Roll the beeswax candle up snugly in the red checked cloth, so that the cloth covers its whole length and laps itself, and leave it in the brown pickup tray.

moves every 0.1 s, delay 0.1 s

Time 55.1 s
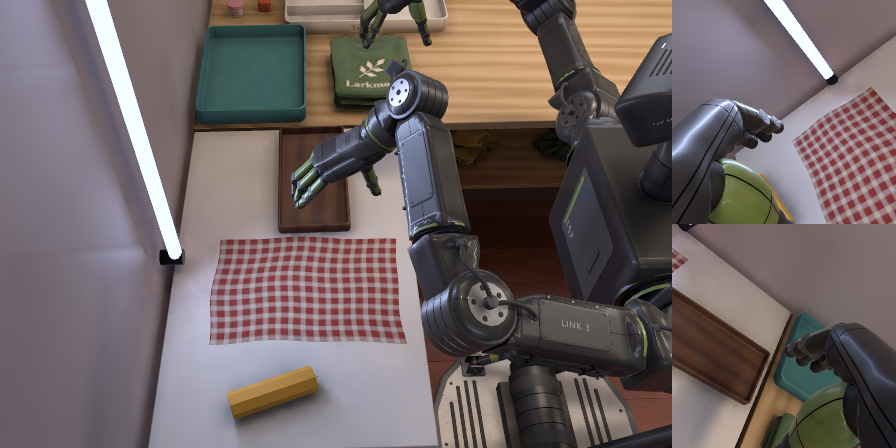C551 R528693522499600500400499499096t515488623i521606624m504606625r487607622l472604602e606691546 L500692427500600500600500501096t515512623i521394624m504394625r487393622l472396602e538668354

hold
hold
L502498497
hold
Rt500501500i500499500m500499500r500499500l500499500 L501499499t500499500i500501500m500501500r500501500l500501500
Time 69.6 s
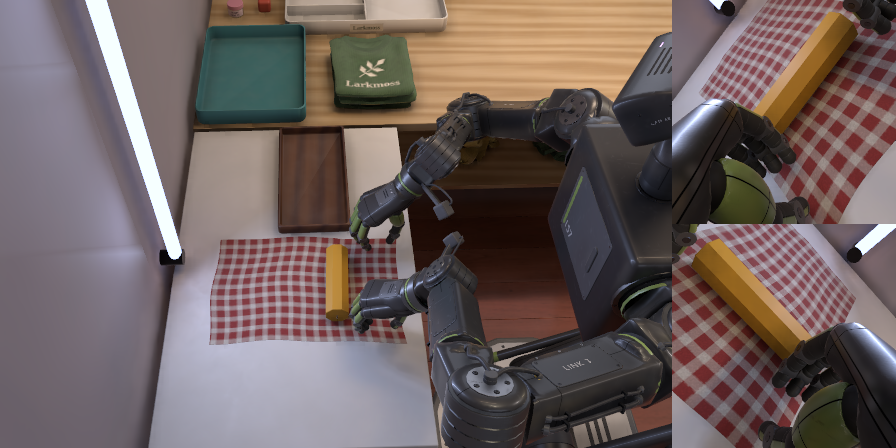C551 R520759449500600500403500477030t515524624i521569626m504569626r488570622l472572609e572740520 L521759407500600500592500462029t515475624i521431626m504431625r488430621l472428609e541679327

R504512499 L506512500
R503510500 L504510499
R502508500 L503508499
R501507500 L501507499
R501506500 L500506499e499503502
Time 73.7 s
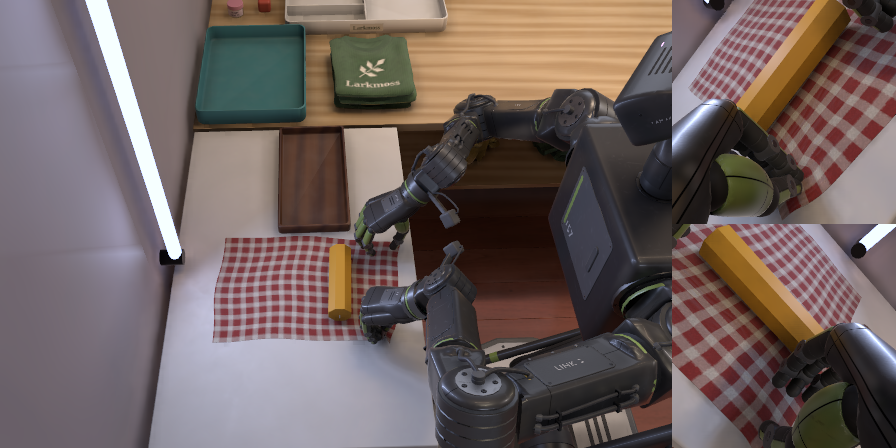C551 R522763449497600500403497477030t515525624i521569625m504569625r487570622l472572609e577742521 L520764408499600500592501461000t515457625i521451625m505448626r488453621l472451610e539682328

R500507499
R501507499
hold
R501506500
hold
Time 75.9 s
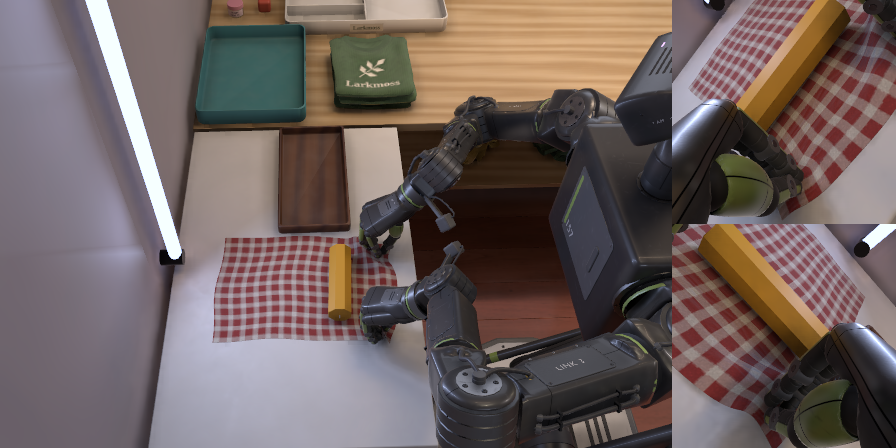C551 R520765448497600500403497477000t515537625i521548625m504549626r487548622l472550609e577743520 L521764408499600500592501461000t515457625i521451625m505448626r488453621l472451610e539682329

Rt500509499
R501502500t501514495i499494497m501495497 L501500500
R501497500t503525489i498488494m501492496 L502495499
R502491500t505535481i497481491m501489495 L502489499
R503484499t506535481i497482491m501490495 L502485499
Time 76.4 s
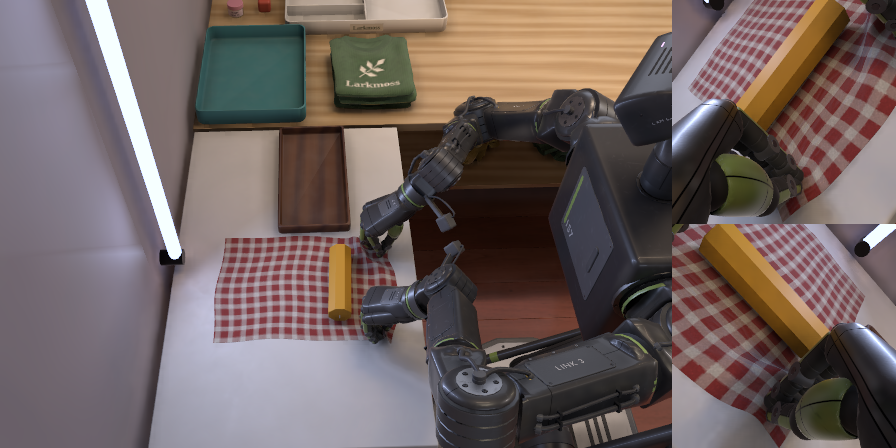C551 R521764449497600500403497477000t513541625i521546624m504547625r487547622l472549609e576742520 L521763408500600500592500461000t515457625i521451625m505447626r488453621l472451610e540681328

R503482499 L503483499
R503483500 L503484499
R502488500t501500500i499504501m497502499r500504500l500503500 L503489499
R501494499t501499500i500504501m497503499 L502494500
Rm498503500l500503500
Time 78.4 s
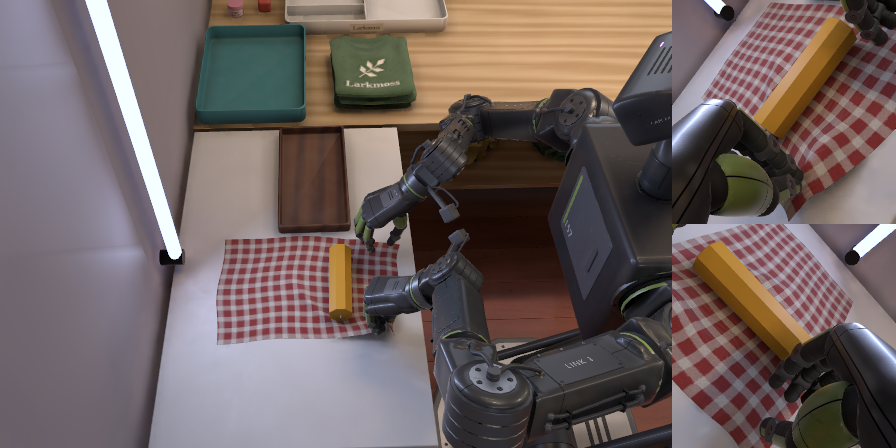C551 R521758448498600499403498477035t515521625i523574627m504569626r487573623l472571610e573741520 L522756407500600500592500461000t515457625i521451625m505447627r488453621l472451610e541676327

R500503500r500503499l501507499
R500504500
R500504500
R500503500
R500503499
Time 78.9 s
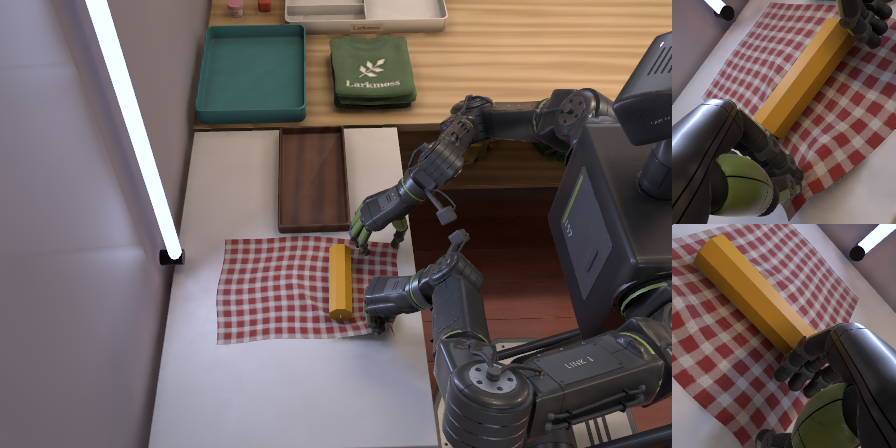C551 R521761448498600499403498477043t515517625i521576626m504576625r487576622l473578609e575742520 L522756407500600500592500461000t515457625i521451625m505447627r488453621l472451610e541676327

R500503499
R500504499
R501505500
R501505500
R501505499
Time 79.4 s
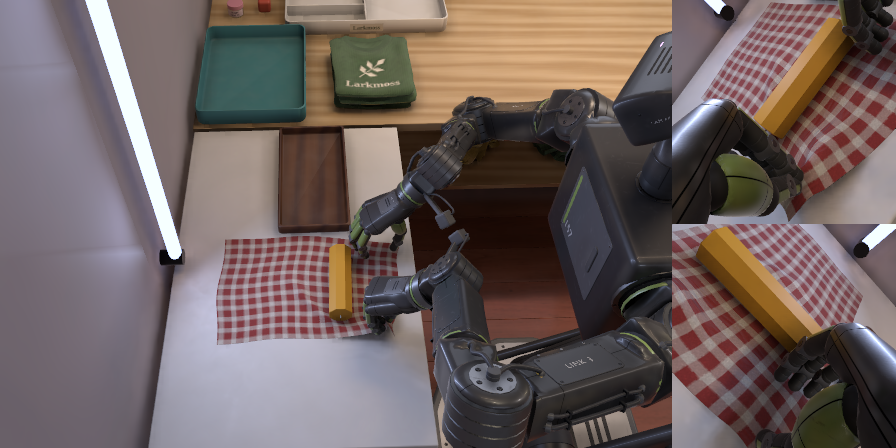C551 R521764448498600499403498477043t515517625i521576626m504576625r487576622l473578609e576743520 L522756407500600500592500461000t515457625i521451625m505447627r488453621l472451610e541676327

R501505499
R501505500
R501504500
Rt501501500
hold
hold
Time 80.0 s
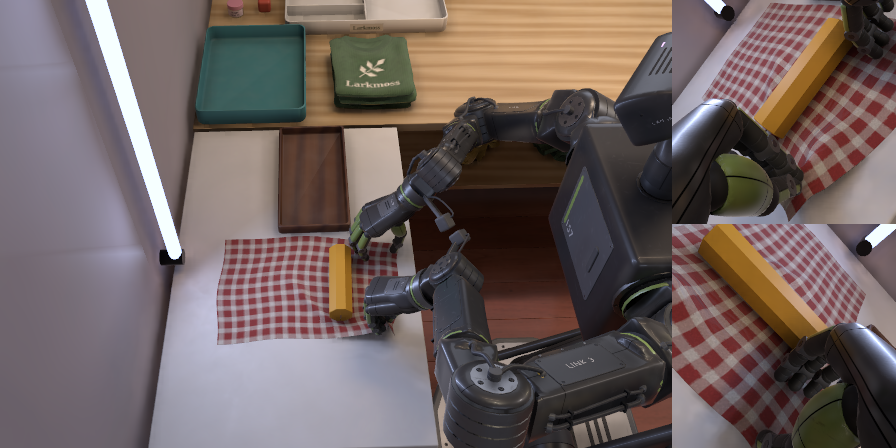C551 R521765448498600499403498477043t514517624i521576625m504576625r487576622l473578609e577743520 L522756407500600500592500461000t515457625i521451625m505447627r488453621l472451610e541676327

R500503500t501506500i500495500m500495500r500495500l500494500
R499504499t501505500
R498504499500500500500i500495500m500495500r500495500l500494500
R498504499t501505500i500494500m500495500r500495500l500495500
R498504499m500495500r500495500l500495500
Rt501500500i500494500m500495500r500495500l500495500
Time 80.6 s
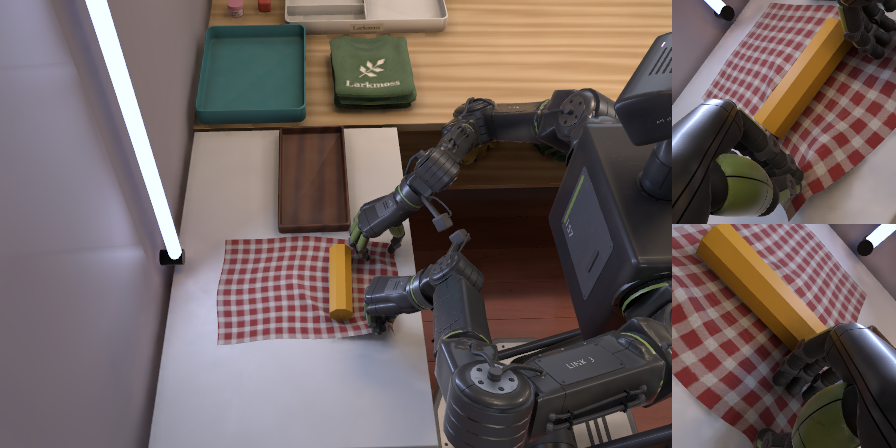C551 R519765448498600499403498477035t515519624i521569626m504569625r487569622l472570609e576743519 L522756407500600500592501461000t515457625i521451625m505447627r488453621l472451610e541676327

R499504500i500494500m500495500r500495500l500495500
R498504500i500494500m500495500r500495500l500495500
R499504499t500501500i500494500m500495500r500495500l500495500
R499504499i500493500m500495500r500495500l500495500
Ri500493500m500495500r500495500l500495500
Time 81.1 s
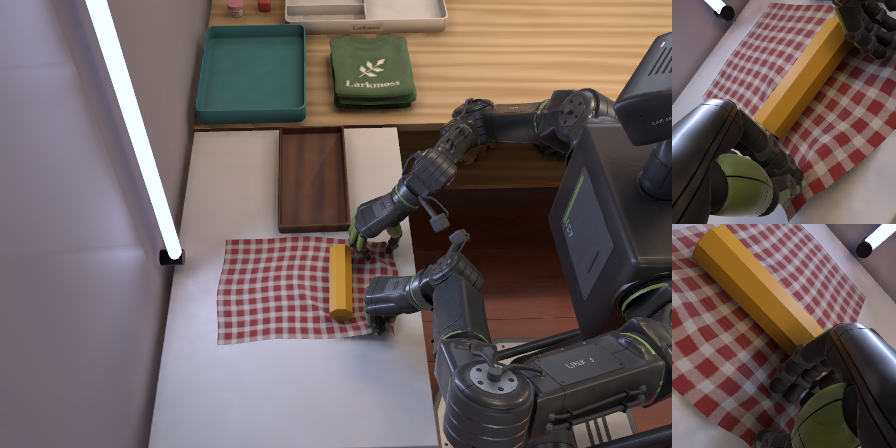C551 R518765448498600499403498477029t515517625i521562626m504561625r487562622l472563609e575743519 L522756407500600500592500461000t515457625i521451625m505447627r488453621l472451610e541676327

R500504500500500501500i500493499m500495500r500495500l500495500
R499504499i500492499m500495500r500495500l500495500
Ri500493499m500495500r500495500l500495500
Ri500495500m500495500r500495500l500495500
R500504500i500495499m500495500r500494500l501495500
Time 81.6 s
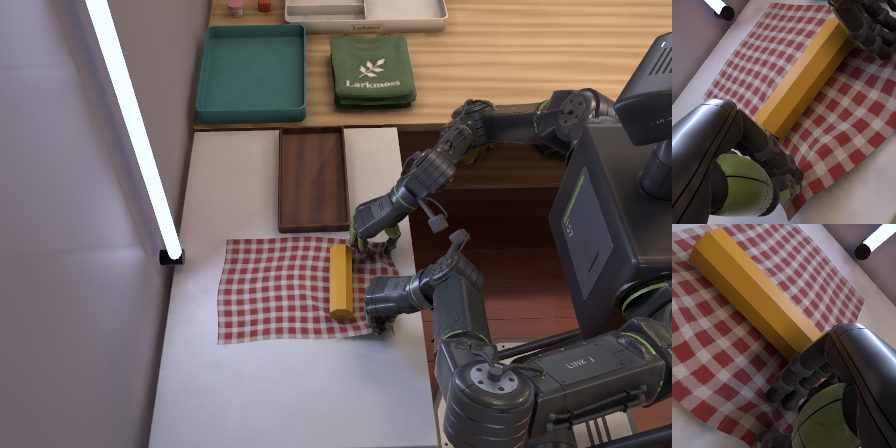C551 R517765447497600499403497477021t514517624i521552625m504554626r487554622l472555609e575743519 L522756407500600500592501461000t515457625i521451625m505447627r488453621l472451610e541676327

Ri500495499m500494500r500494500l501495500
Rt501507500i500499500m500499500
Rt501521497i499494498m501497498
Rt503534491i498487494m501494496
Rt504540486i497482491m501490495
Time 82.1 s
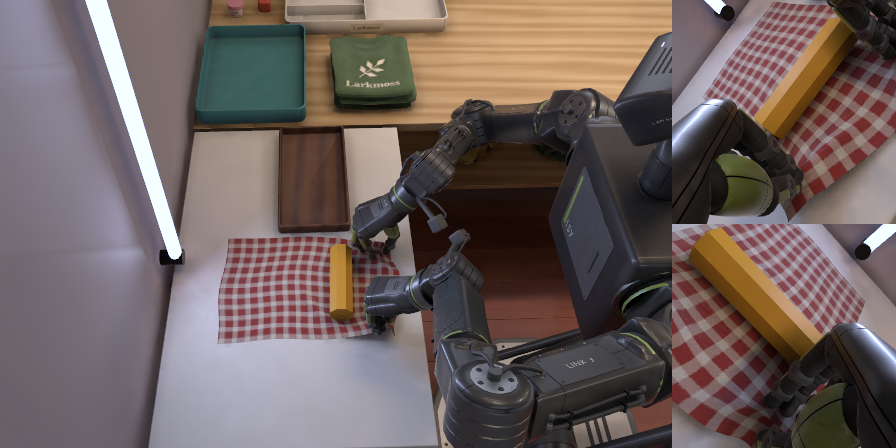C551 R517765447498600499403497477006t515526624i521546624m504548625r487547622l473549609e575743519 L522756407500600500592501461000t515457625i521451625m505447627r488453621l472451610e541676327

Rm501490496
R501502500
R501501500501500499500t503531487
Rt504532487
hold
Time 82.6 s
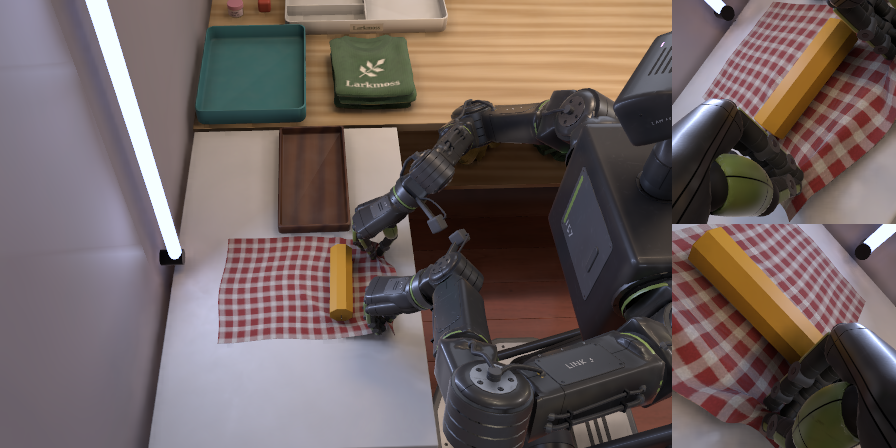C551 R517765447498600499403498477000t515531623i521546624m503546624r487547622l473549609e574743518 L522756407500600500592500461000t515457625i521451625m505447627r488453621l472451610e541676327

R502500500
hold
Rt504532486i497483491
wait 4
R502493500
R504484501 L501498500
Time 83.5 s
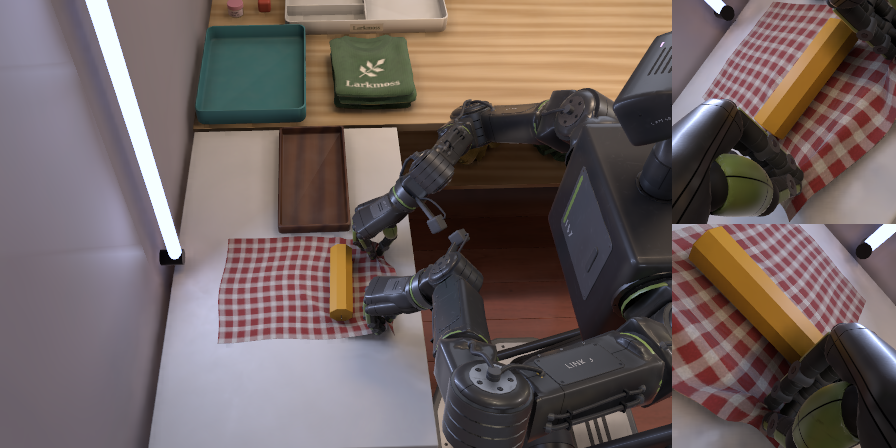C551 R517764447498600499403498477000t515532623i521547624m503546625r487547622l473549609e574743518 L522756407500600500592500461000t515457625i521451625m505447627r488453621l472451610e541676327

R504478501 L501491500
R504475501 L501483499
R505472499 L500478499
R506471499 L500477499
R505474499 L500478500
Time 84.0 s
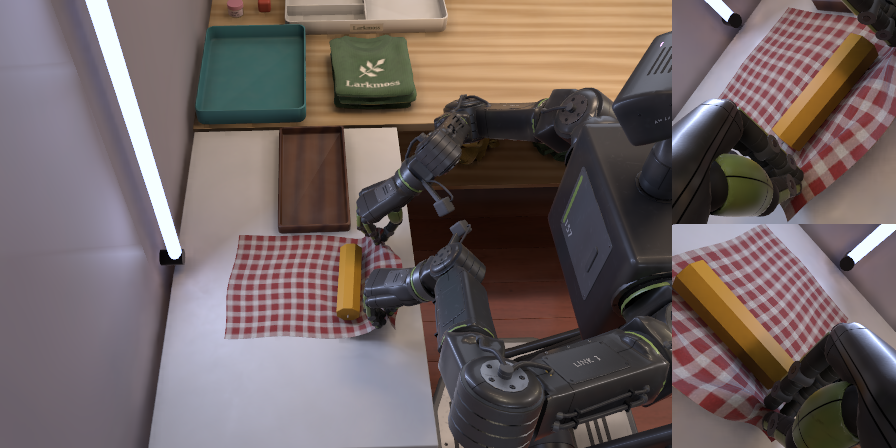C551 R519751448498600499403498477000t515532623i521547624m503546625r487547622l473549609e568739517 L522748407500600500592500461000t515457625i521451625m505447627r488453621l472451610e544671326

R504480500 L500482500
R503488500 L500489499
hold
hold
hold
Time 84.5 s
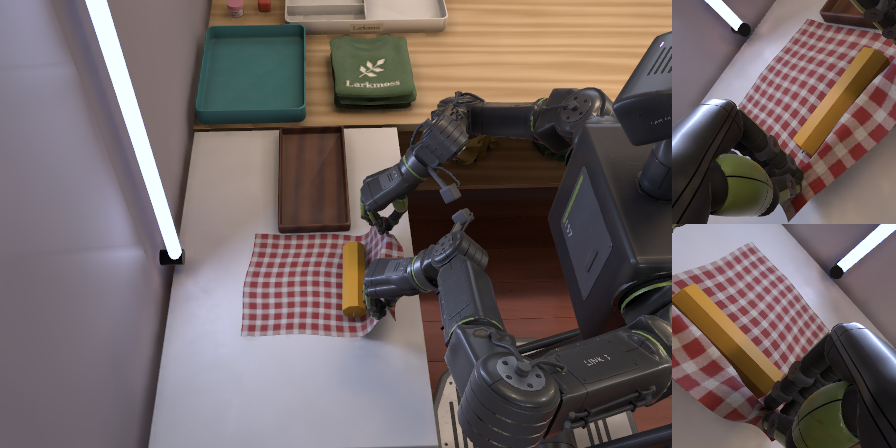C551 R520746448498600499403498477000t515532623i521547624m503546625r487547622l473549609e566737517 L521743407500600500592500461000t515457625i521451625m505447627r488453621l472451610e545668325

R499499499 L500500500
R493500499 L492500500
R485500499 L483500499e500500501
R477500500 L475501499e499501502
R472501499 L470501499e498503502
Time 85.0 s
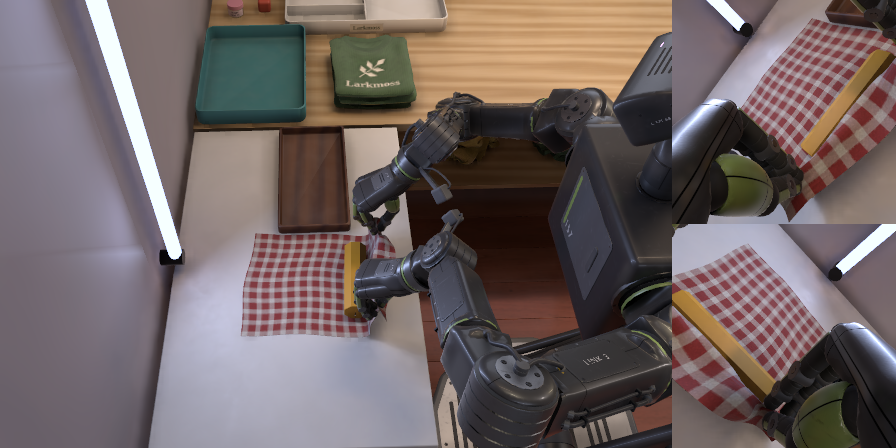C551 R514746448498600500403498477000t515532623i521547624m503546625r487547622l473549609e564737515 L514744407500600500592500461000t515457625i521451625m505447627r488453621l472451610e545668325

R470504499499500500500 L468504499
R472507499 L469507499
R474510500 L472511499
R475513500 L474515499
R477515499 L475517499
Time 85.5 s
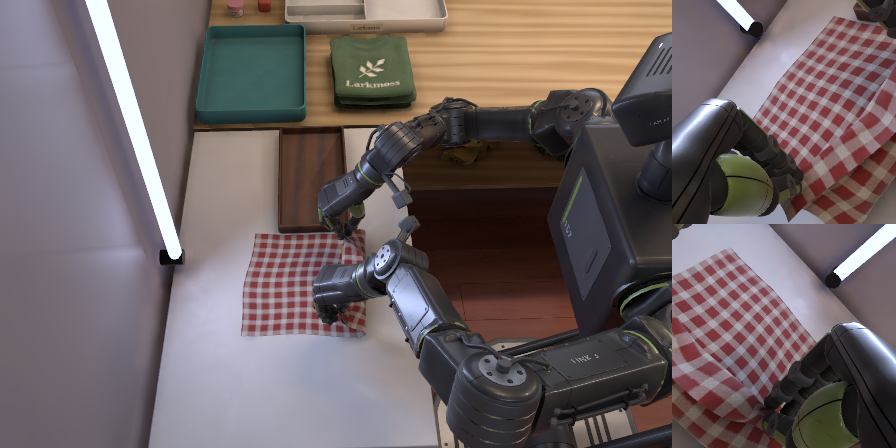C551 R498751448499600499403498477000t515532623i521547624m503546625r487547622l473549609e560738511 L498749407500600500592500461000t515457625i521451625m505447627r488453621l472451610e542674328

R478515499 L477518500
R482515500 L480517500
R485513500 L483516499
R487513499 L486515499
R487514499 L487515499
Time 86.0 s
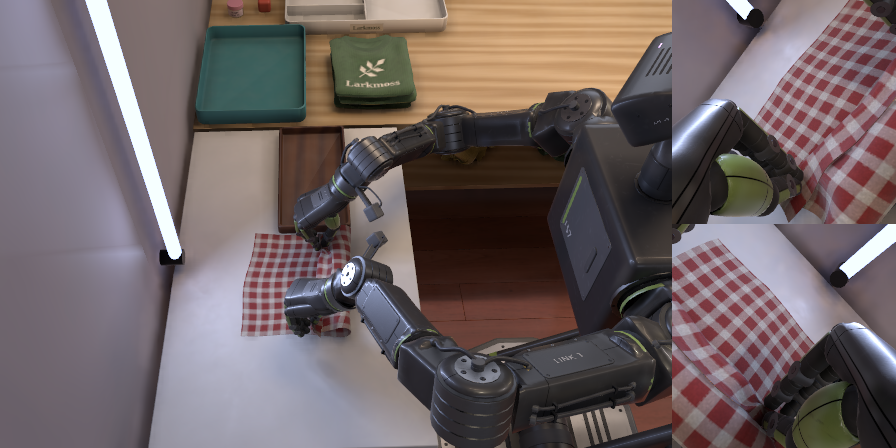C551 R488759448498600499403498477000t515532623i521547624m503546625r487547622l473549609e559740508 L487759407500600500592500461000t515457625i521451625m505447627r488453621l472451610e538681332

R488513499 L488513499
R490510499t503531487 L490511500t504466482i498518491
R494506500t502523492i499491495m502498497r500504500l499504501 L493506499t503477489i499510496m500506496r499495501l499495500
R497502500t501508498i500508501m501510500r499514501l497512501 L496502499t501498497i500494500m499495498r499490501l499489500
R498501500t500496501i500517501m500514500r500516500l499515500 L497501499t500514500i501485500m499489499r499478502l500483500
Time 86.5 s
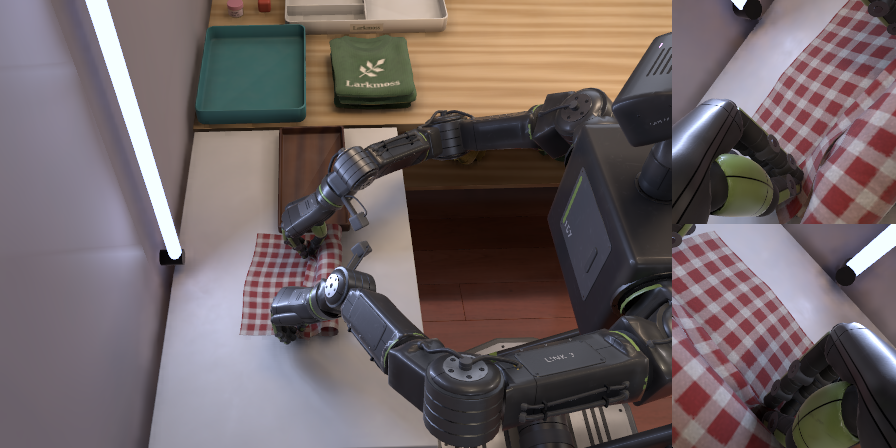C551 R483764448498600499403498477001t516534623i523549625m503550625r487552622l472553610e558741506 L481763408500600500592500461000t515456624i522449626m504445626r487449622l472447610e537685334

R497500500t499492501i499516501m501516500r501512500l501516499 L497500499t500518500i501484500m500488499r500485500l500487500
R497499499t499488502i499515499m501513500r501508499l502509499 L497499499t500519501i500484500m500490500r501490499
R498498499t499492501i499506499m501507500r500505500l501505500 L498498500t500508501i499494500m500496500l500495500
Rt499495501i500502500 Lt500502500
Rl500501500 Lt500498500i499502500m500501500
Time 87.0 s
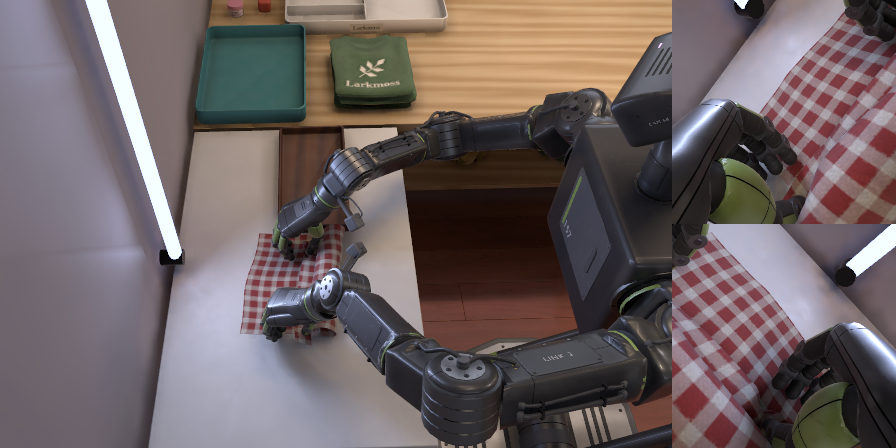C551 R481764448498600499403498477026t515526624i521567625m504567625r487566622l472568609e558740505 L480764407500600500592500461026t515474625i521432625m504433626r488433622l472432610e537685335

Li500501500
Rt500499500i500499500
R500499500 L500499499
R495496500t501500500 L495497499
R488492499t501501500 L489493499
R487484499t500502500 L488486500
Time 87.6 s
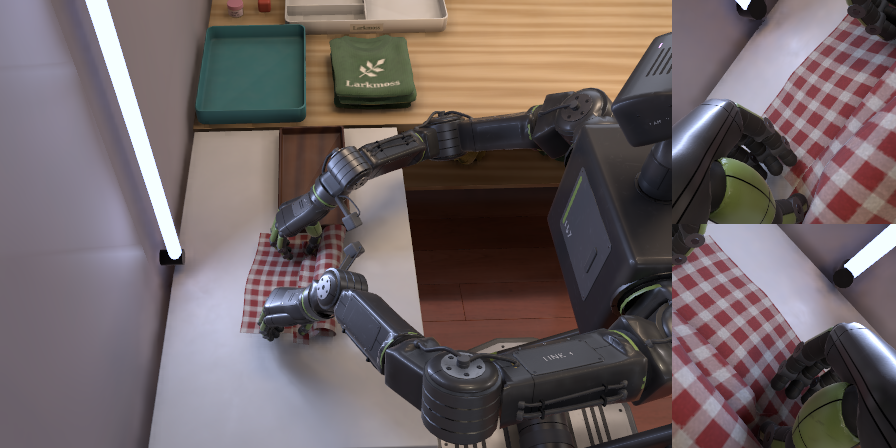C551 R478763448498600499403498477027t515525625i521566625m504567625r487567622l472569609e556739504 L477763407500600500592500461024t515473624i521434625m504433625r488433622l472431610e537685336

R489476500t500498500i500505500m500504500r500505500l500505500 L489480500
R494470506t500486500i500516500m500515500r500514500l500515500e490483502 L495473501e501485504
R499467513t500477500i500524500m500518501r500522500l499523499 L501469504
R504468530m500517501l500519498 L512469512
R508471546500501499500m500512500r500512499 L523472521
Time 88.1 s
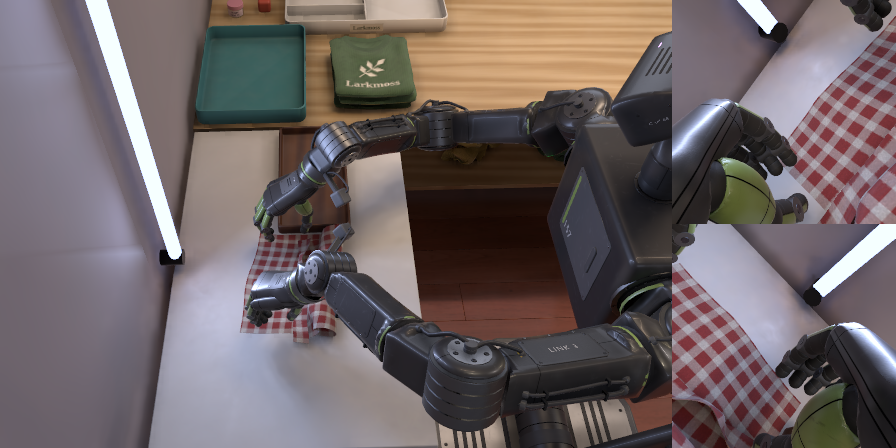C551 R475748454498600500403498477064t515507625i521588626m504584626r487587622l472590609e553731507 L476749410500600500592501461024t515473624i521434625m504433625r488433622l472431610e538677337

R510471558500502499500l501503499 L530478524500497502500
R511469563500502499500 L533485522501494504500
R511471559500502499500 L534494516502489508500
R510475550m500501500 L534501511502484512500
R508481537500501500500 L533505509503482514500
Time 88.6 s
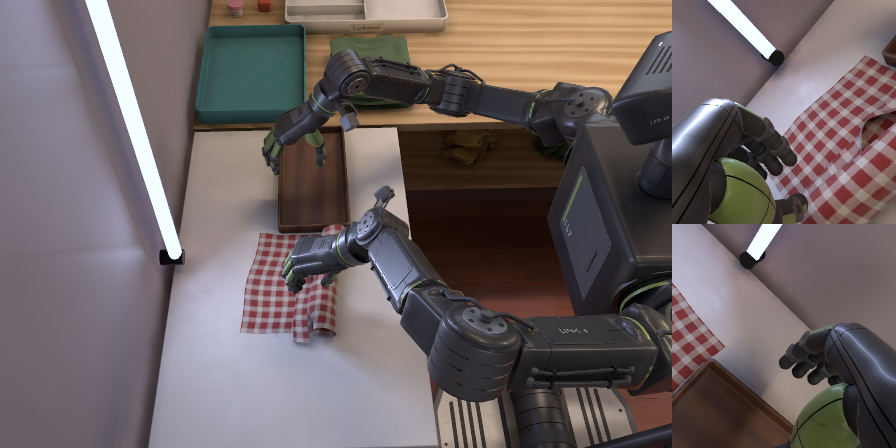C551 R481734486500600499402500481073t515502625i521591625m504591625r487591621l472594608e562723523 L493743420487599501596512476024t515473624i521434625m504433625r488433622l472431610e539669343

R505486525 L532505508503482514500
R502493512 L527505506503485511500
R501497503 L520504504502489508500
L511502501501494505500
L505500500
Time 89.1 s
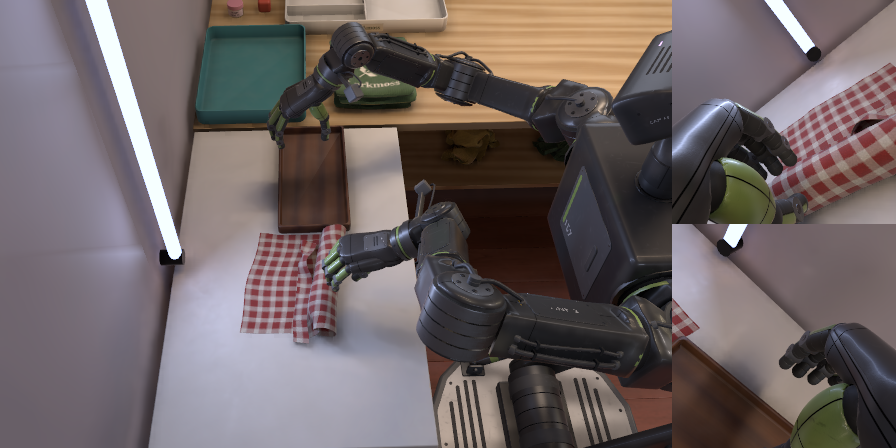C551 R482730493500600499402500481074t515502625i521591625m504591625r487591621l472593608e565721526 L504746423468595501595532500024t515473624i521434625m504433625r488433622l472431610e537671355

hold
hold
hold
Lt509496500i500491501m500497501
Lt534481495i501474500m500482504r499490502l499497500
Lt549462481i504440486m500450500r497467502l496485499
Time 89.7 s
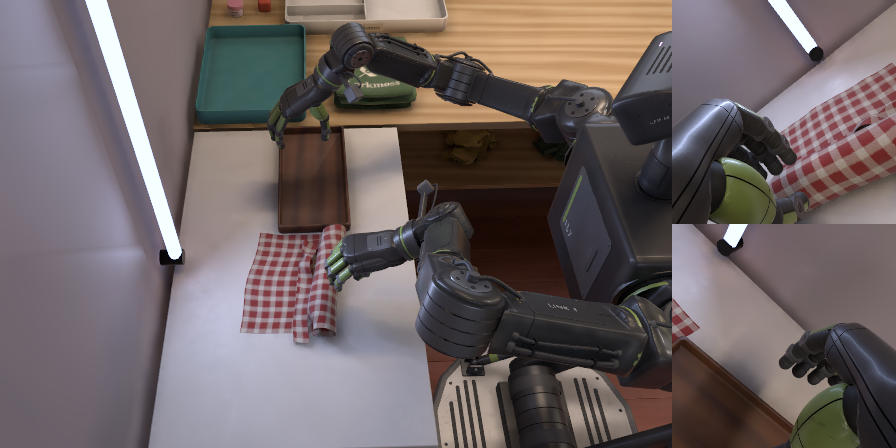C551 R482730493500600499402500481074t515502625i521591625m504591625r487591621l472593608e565721526 L505746424468595500595532500026t526468624i521424626m504429627r488432622l472431610e537671356

Lt542446465i505439477m500431488r496440490l491465491
Lt511441455i504452472m500439479r496441481l489457482
Lt493458466i502478482m501465480r497455474l492463478
Lt487476480i501490490m501486488l497482487
Lt493492493m500492492l500492493
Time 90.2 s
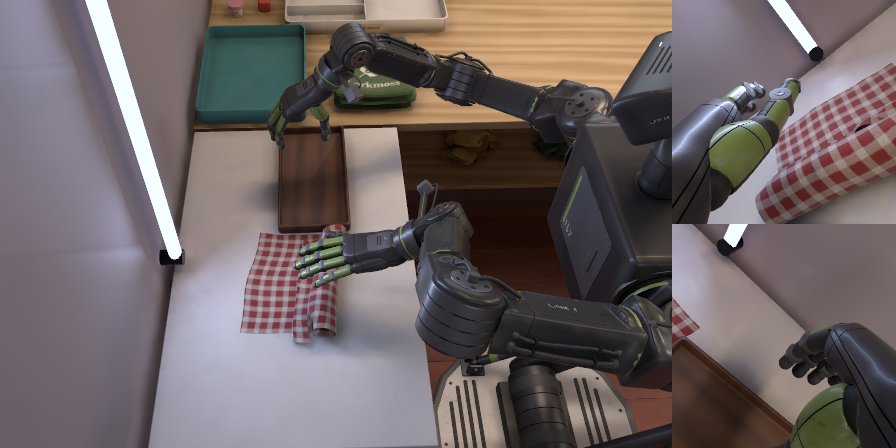C551 R482730493500600499402500481074t515502625i521591625m504591625r487591621l472593608e565721526 L505746424468595500595532500028t560399576i527358598m504353609r482359601l460381589e537671355

Lt496497498m500494493r500497497l500496496
L502506499500500498500t497500502
L503514498500501495500t499500501
L504525498500502492500
L505534497500502490500
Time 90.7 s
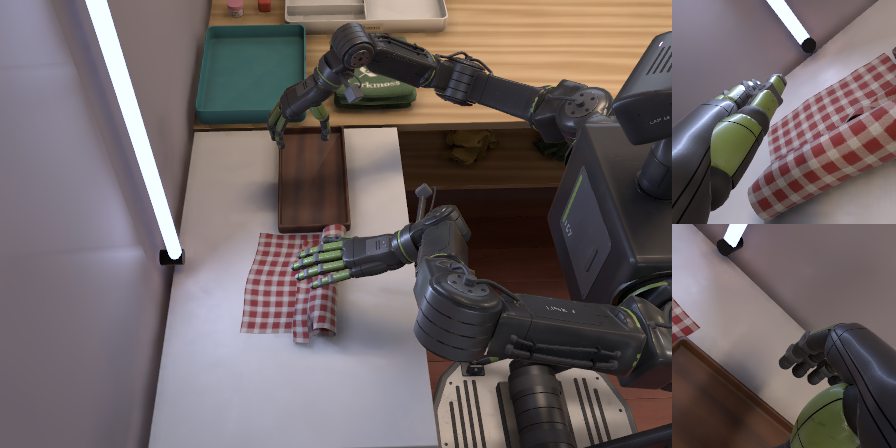C551 R482730493500600499402500481074t515502625i521591625m504591625r487591621l472593608e565721526 L506752423475597500597525498029t556396575i527357597m504347602r482355598l460377586e536675355

L505535497500502491500
L504531498500502493500
L503525499500501496500e496526496
L502519499e497524498
L494512499e498516498
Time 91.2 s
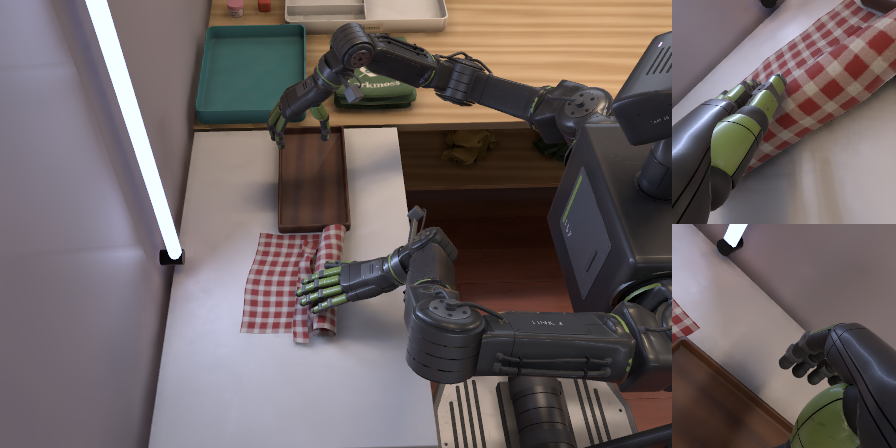C551 R482730493500600499402500481074t515502625i521591625m504591625r487591621l472593608e565721526 L507768423486599501599514496029t556396575i527356596m504347602r482355597l460377586e534687353

L486506499500500501500e499508499
L477506499500500501500e500504502
Re499500501 L471508499499500501500e499506504
L470508499499500501500
L469507499t498501503
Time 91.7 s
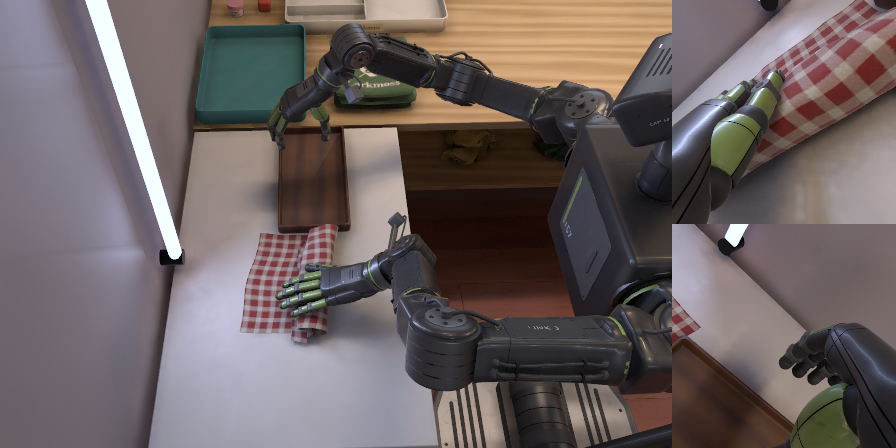C551 R482730493500600499402500481074t515502625i521591625m504591625r487591621l472593608e565720526 L494770424482598502598518496028t557395572i527356596m504347602r482355598l460377586e533690354

R501499499 L469509499499500501500t498501504
L470509499499500501500
L470509499499499501500t498502504
L469511498499499501500t497501503
L469512498499500502500
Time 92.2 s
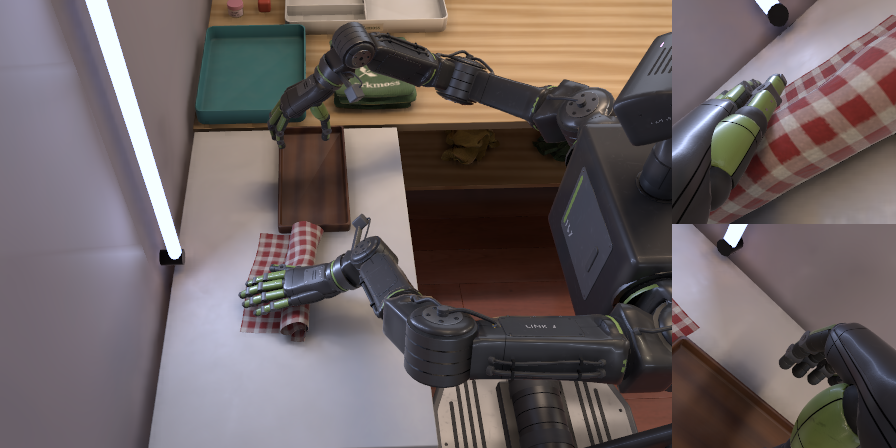C551 R482730493500600499402500481074t515502625i521591625m504591625r487591621l472593608e565720526 L476772424479598502598521496029t554396576i527356596m504347602r482355598l460377585e533694357

L471510499499500503500
L471510500t499500501
L470508501499500503500t499500500e502523513
L474507500499501503500t501500499e503526508
L480506500e503523508
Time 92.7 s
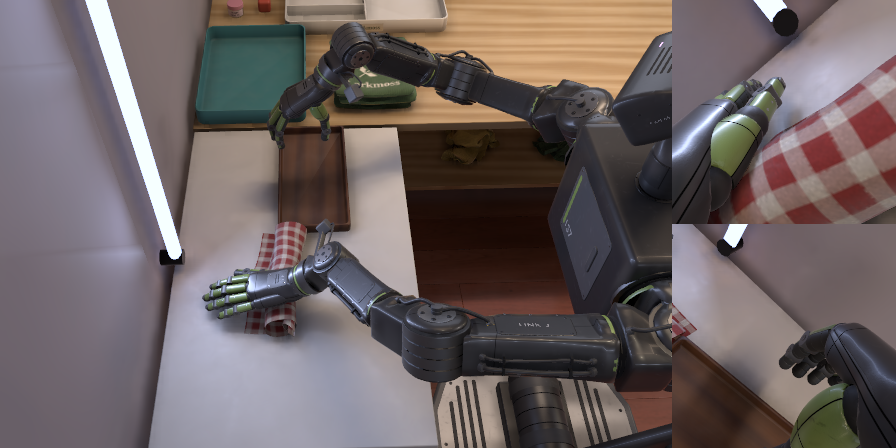C551 R482730493500600499402500481074t515502625i521591625m504591625r487591621l472593608e565720526 L460774425476597502597524496030t553397576i527356597m504347602r482355598l460377585e534703362

L489499500t502500498e502515504
L498489500t500499499e500503498
L507478499t501499499
L516469499500500500500e498483484
L530468498500500497500e498480480
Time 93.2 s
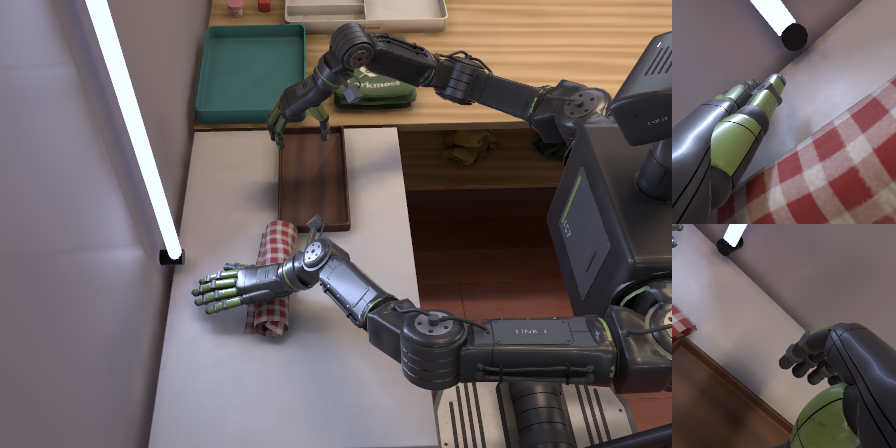C551 R482730493500600499402500481074t515502625i521591625m504591625r487591621l472593608e565720527 L460767425476597501597524496029t556396575i527356597m504347602r482355598l460377585e533702359

L541471498500500494500e499480479
L543475498500500494500t501500500
L538479498499500494500
L529484499499500495500
L520489499500500497500
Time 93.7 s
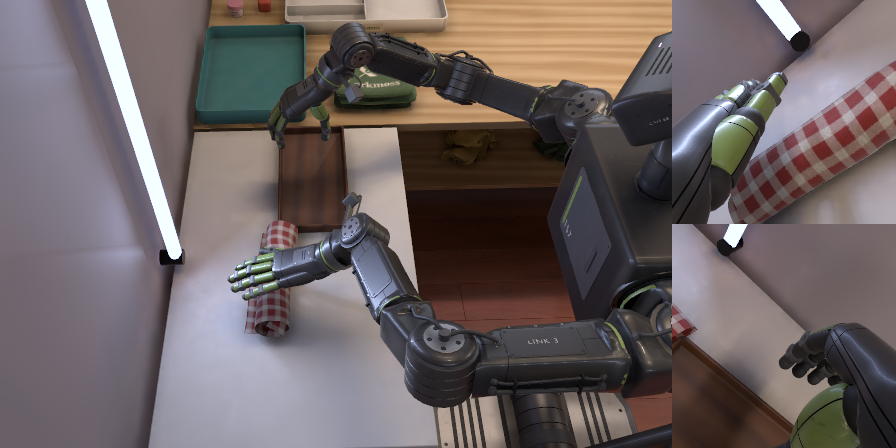C551 R482730493500600499402500481074t515502625i521591625m504591625r487591621l472593608e565720527 L480755424484599500599516496030t557397574i527356597m504347602r482355598l460377585e533693350

L512494499500500498500t498499500
hold
hold
Lt501500500
hold
L501506500500499500500
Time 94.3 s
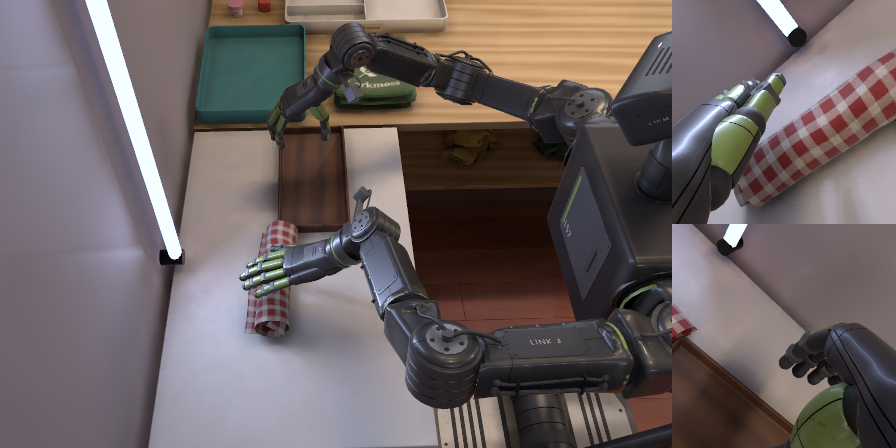C551 R482730493500600499402500481074t515502625i521591625m504591625r487591621l472593608e565720527 L483754424486599500599514496029t556396574i527356596m504347602r482355598l460377585e534691349

L501515500500498500500t499500500
L501523500500497500500
L501528500500497500500t498499500
L502526500t499499500
L501520499t499499500
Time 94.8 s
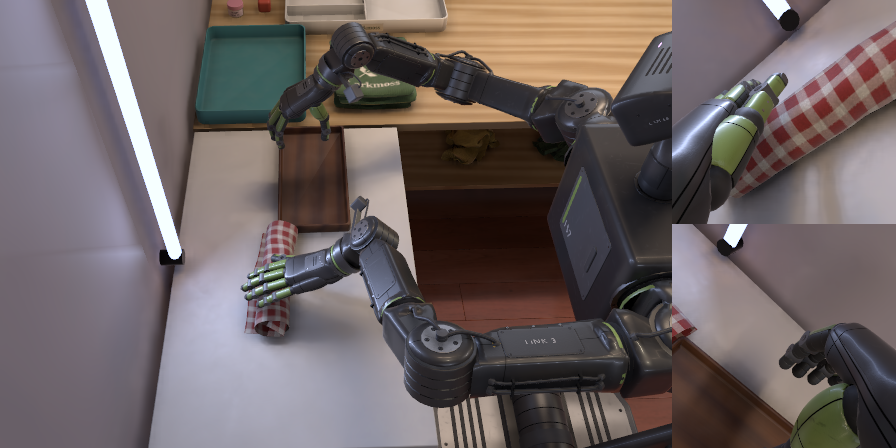C551 R482730493500600499402500481074t515502625i521591625m504591625r487591621l472593608e565720527 L483765424487599500599513500029t556396574i527356597m504347602r482355598l460377585e533699352

L494512499500500501500t499500500
L486507499500500501500
L479507499500500501500t497500502
L473508498t499501503
L470509498499500501500t499501503
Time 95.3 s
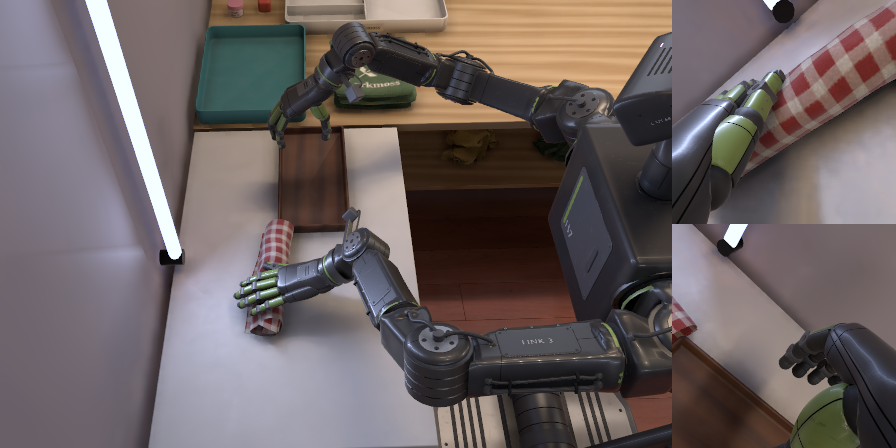C551 R482730493500600499402500481074t515502625i521591625m504591625r487591621l472593608e565720526 L475769425483599501599517500028t556395571i527356596m504347602r482355598l460377585e533702355

L471510498499500501500t501502504
L471509498499500501500t499502504
L471510498t499503504
L475510498499500500500t497502505e504520517
L482508498499500501500e505521512
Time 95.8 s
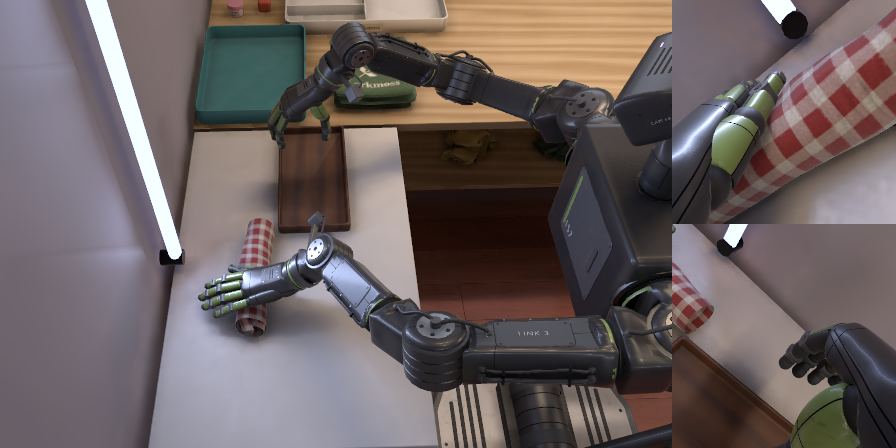C551 R482730493500600499402500481074t515502625i521591625m504591625r487591621l472593608e565720526 L458771424481598501598519500028t554395574i527356596m504347602r482355598l460377585e534707363

L491508498t501502502e503514511
Le502508507
Lt501501500
Lt502500500
Lt502500499
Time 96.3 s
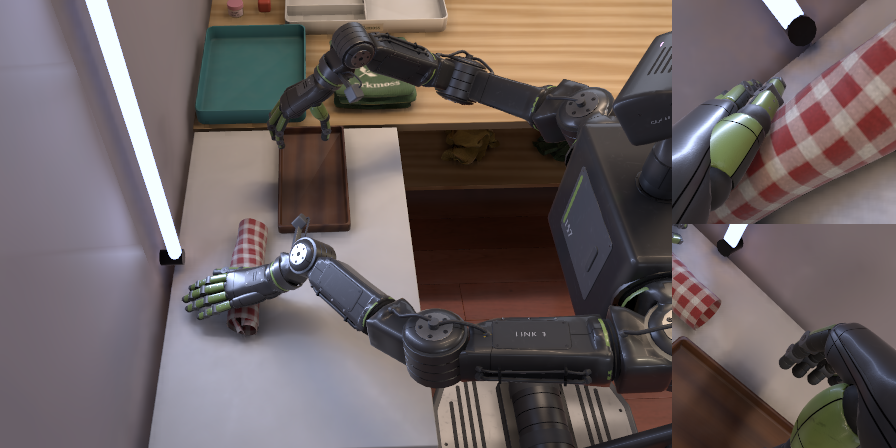C551 R482730493500600499402500481074t515502625i521591625m504591625r487591621l472593608e565720526 L453772424480598502598520501030t554397576i527356596m504347602r482355598l460377585e535710365

R499500497500501500500 L503504500t502500499
R496501489 L503496498t501500499e501502497
R491503478500502500500 L505484494t501500499e499500488
R486506467500504501500 L509472484499500501500e496489475
R482508458500505502500 L515465472e497480459
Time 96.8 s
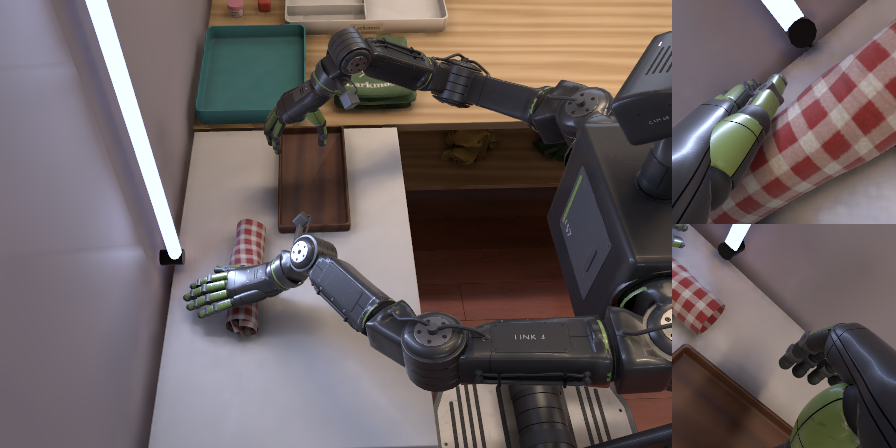C551 R478732487500600499401500484074t515502625i521591625m504591625r487591621l472593608e560722521 L455768423480598500598520500030t556397575i527356596m504347602r482355598l460377585e534709359

R479510450501505502500 L524464458t500499500e501478444
R476511446501506503500 L529464448e508477435
R475512445500506503500 L532464443e515477434
R476512445499506503500 L533463442e521479437
R479513446500506502500 L533464442
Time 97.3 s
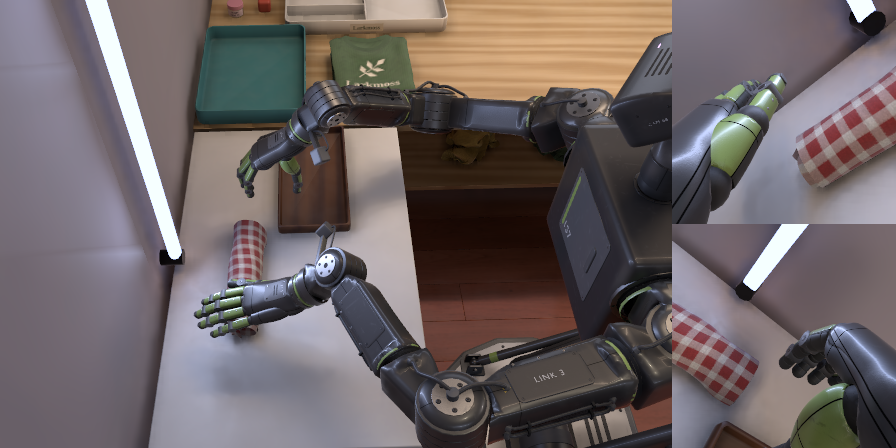C551 R465738459495600499400495494074t515502625i521591625m504591625r487591621l472593608e545725501 L468749397479598500598521500029t556396574i527356596m504347602r482355598l460377585e540697325

R484514449500505502500 L533464443
R490515455 L533464444
R495515463500501501500 L531467447
R499512473 L527471455
R501507484 L521477465
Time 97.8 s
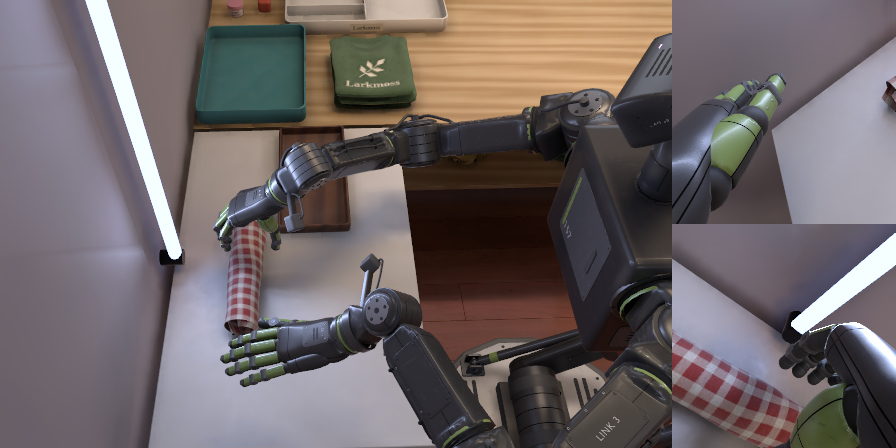C551 R459746434493600500400493500074t515502625i521591625m504591625r487591621l472593608e540727483 L485731367479598500598521500029t556396574i527356596m504347602r482355598l460377585e560689298

R501503494 L515483477
L509489486
hold
L502498499
hold
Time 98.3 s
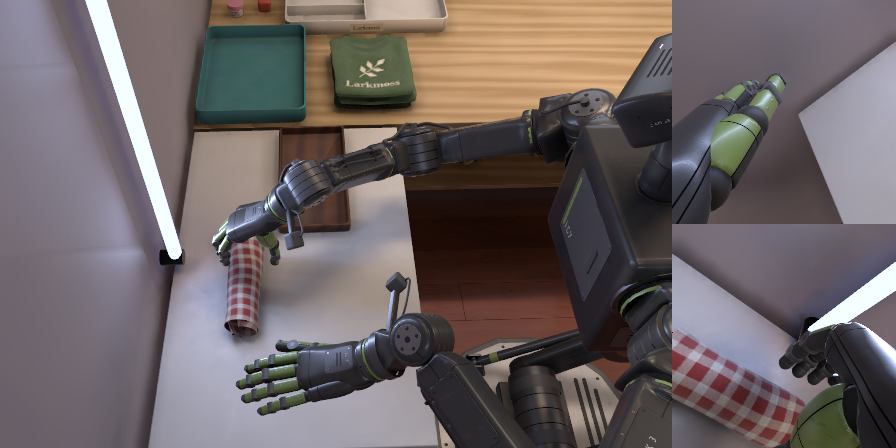C551 R459748431493600500400493500074t515502625i521591625m504591625r487591621l472593608e539727482 L490725358479598500598521500029t556396574i527356596m504347602r482355598l460377585e567688292

hold
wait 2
R501499502 L501499503
R501499503
L501498502
hold
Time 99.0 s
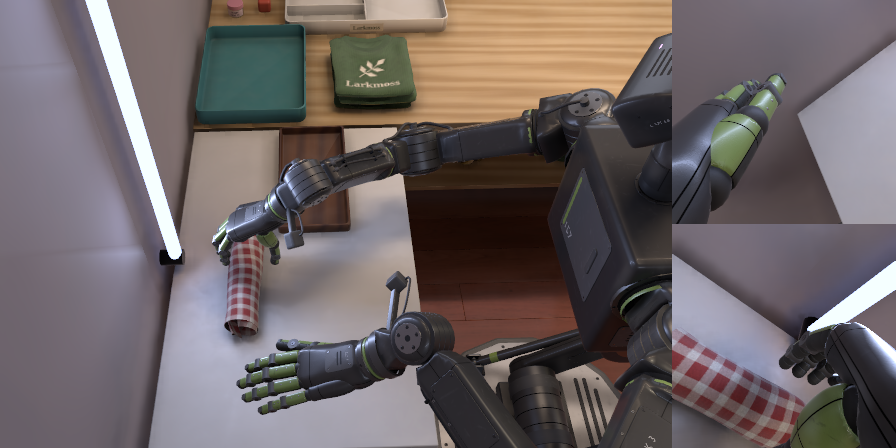C551 R459748432493600500400493500074t515502625i521591625m504591625r487591621l472593608e540727482 L490725358480598500598520500029t556396574i527356596m504347602r482355598l460377585e566688293

hold
R497504501
R492510501
R492514500500501500500
R495516501
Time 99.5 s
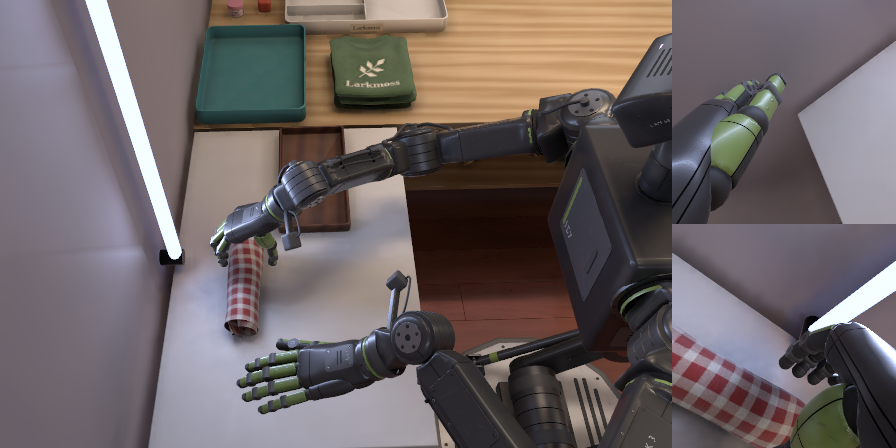C551 R456751432493600500400493500074t515502625i521591625m504591625r487591621l472593608e539728481 L490725358479598500598521500029t556396574i527356596m504347602r482355598l460377585e566688293

R498518501
R500518501 L501499501
R501515501
R501512501
R501507501
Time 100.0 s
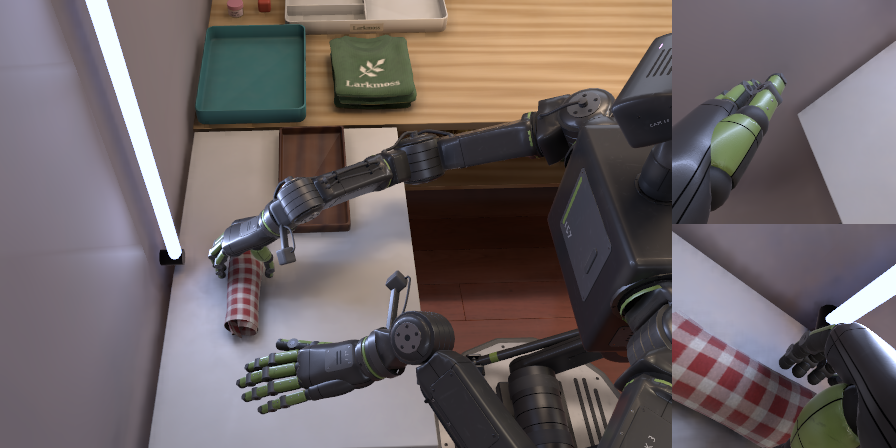C551 R455760432493600500400493501074t515502625i521591625m504591625r487591621l472593608e541732480 L490725358479598500598521500029t556396574i527356596m504347602r482355598l460377585e566688293

hold
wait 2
Rt500502500i500499500m500499500r500497500l500497501
Rt500509500i500495500m500497499
R500499501t500503500i500498500m500499500
Rt500511500i500494500m500496500r500495500l500498501
